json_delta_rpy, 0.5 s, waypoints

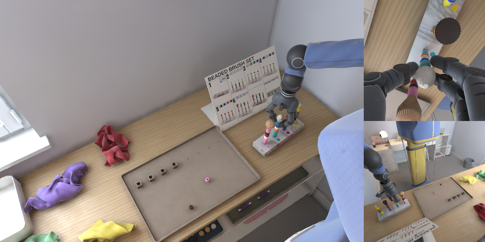R 541 -607 160, 0 1 -100, -96 -27 0, 15, tips 0 -21 176, 15 19 178, -15 14 177. Base. Camera 133 215 1258, 50 -35 -79, -64 -77 -6

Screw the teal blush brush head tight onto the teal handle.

{"arm": {"position": {"x": 0.3, "y": 1.1, "z": 0.7}, "rotation": {"roll": -0.1, "pitch": -0.4, "yaw": 23.8}, "grip": 0.00, "thumb": {"thumb_x": 0.0, "thumb_y": 19.3, "thumb_z": -6.9}, "index": {"index_x": 0.0, "index_y": -14.6, "index_z": -4.5}, "middle": {"middle_x": 0.0, "middle_y": -13.0, "middle_z": -4.3}}}
